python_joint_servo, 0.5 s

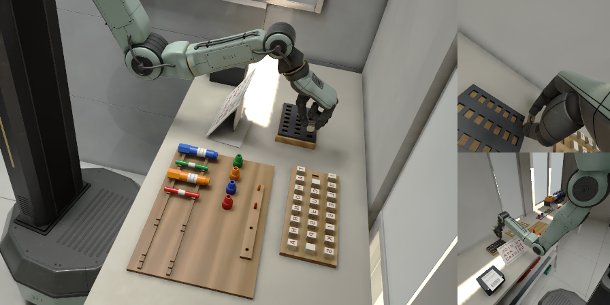R joints -11 22 94 -2 -77 3, 707 133 77, 2 0 -100, 99 14 2, 5, tips 19 39 148, 21 73 150, 8 54 76, -13 51 67. Torso joints 638. Base. Camera 767 -869 805, -20 72 -67, 93 36 11
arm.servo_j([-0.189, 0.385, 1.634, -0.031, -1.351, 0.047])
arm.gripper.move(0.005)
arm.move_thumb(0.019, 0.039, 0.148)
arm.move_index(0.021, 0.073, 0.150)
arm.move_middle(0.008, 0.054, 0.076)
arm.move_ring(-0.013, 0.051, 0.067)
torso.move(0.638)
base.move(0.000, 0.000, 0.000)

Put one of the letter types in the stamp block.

arm.servo_j([-0.196, 0.389, 1.597, -0.045, -1.327, 0.070])
arm.gripper.move(0.000)
arm.move_thumb(0.022, 0.052, 0.145)
arm.move_index(0.023, 0.062, 0.146)
arm.move_ring(-0.013, 0.052, 0.067)
